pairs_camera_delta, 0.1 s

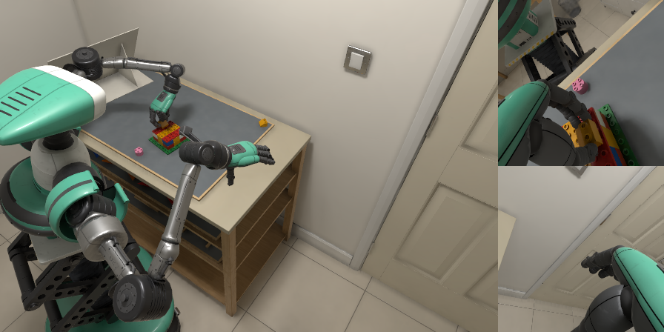R -4 8 1011, 20 55 81, 78 -59 20, 96, tips 15 -12 123, 21 106 124, 4 106 125, -13 107 122, -28 104 102. L -354 -183 1509, -2 69 72, 66 -53 53, 26, tips 16 -26 124, 24 -67 126, 7 -67 125, -10 -43 56, -22 -42 51. Base. Camera 1071, 2 -69 -73

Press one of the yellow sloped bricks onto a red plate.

R: position x=+1 y=+0 z=+1 | L: position x=+0 y=+2 z=+3 rotation rx=+0.0 ry=-0.3 rz=+0.4 grip=-15 thumb thumb_x=+3 thumb_y=-26 thumb_z=-9 index index_x=-2 index_y=+15 index_z=-4 middle middle_x=-1 middle_y=+12 middle_z=-4 ring ring_x=+0 ring_y=+0 ring_z=+0 little little_x=+0 little_y=+0 little_z=+0 | base forward=+0 left=+0 turn_left=+0.0
